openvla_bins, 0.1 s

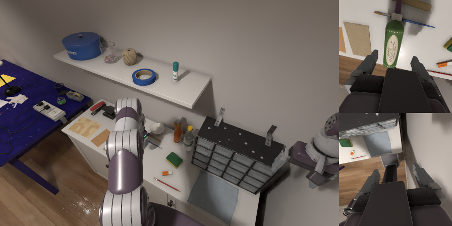R 385 191 511, 0 70 71, 87 35 -34, 94. L -193 177 1035, -11 65 75, 86 44 -26, 94. Camera 989, 0 -70 -71

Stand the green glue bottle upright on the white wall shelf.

128 128 128 128 128 128 255 126 129 134 128 127 128 255
